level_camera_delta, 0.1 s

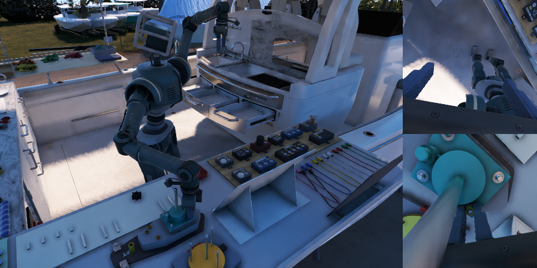R -44 775 712, 0 100 0, 9 0 100, 14. L 115 330 1574, 0 100 0, -31 0 -95, 110. Base. Camera 865, 0 51 86, 100 0 0

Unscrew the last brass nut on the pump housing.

R499500499500447500495 L500500500 B500500500
